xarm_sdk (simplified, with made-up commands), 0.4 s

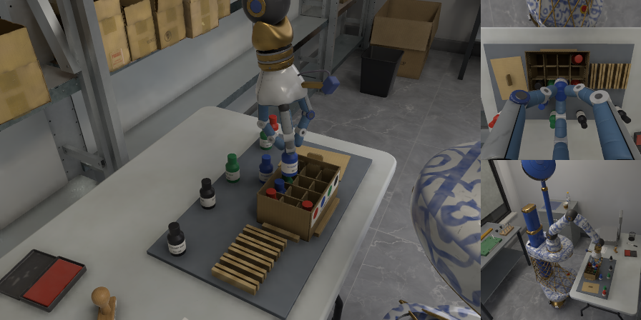R 457 65 729, -20 -5 -98, 29 95 -10, 14, tips 0 -15 146, 13 7 145, -14 8 146. Base. Camera 90 579 1147, 56 -59 -59, -73 -68 -3
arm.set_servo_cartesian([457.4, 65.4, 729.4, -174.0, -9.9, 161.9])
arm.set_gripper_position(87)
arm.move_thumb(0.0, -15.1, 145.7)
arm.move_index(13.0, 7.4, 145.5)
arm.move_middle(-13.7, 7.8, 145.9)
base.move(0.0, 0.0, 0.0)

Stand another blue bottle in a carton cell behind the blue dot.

arm.set_servo_cartesian([402.5, 62.3, 723.1, -174.7, -9.3, 162.1])
arm.set_gripper_position(0)
arm.move_thumb(0.0, -6.0, 141.4)
arm.move_index(1.2, 0.6, 139.0)
arm.move_middle(-2.4, 1.6, 140.1)
base.move(-0.1, 0.0, 0.0)
